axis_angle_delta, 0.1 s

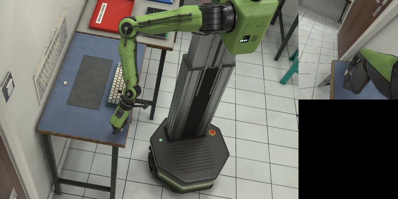R 168 -522 32, -7 8 -99, 61 -78 -10, 5, tips 18 32 106, 19 60 109, 6 44 63, -10 43 56. Base. Camera 1098 -745 1517, -58 21 -79, 22 97 10

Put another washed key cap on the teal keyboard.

position: -0.5 1.0 0.8; rotation: -0.11 0.02 -0.99 9.6; gripper: 0.0; thumb: 0.0 0.3 -0.2; index: 0.1 -0.6 -0.3; middle: 0.0 0.0 0.0; ring: 0.0 0.0 0.1
base: 0.0 0.0 0.0
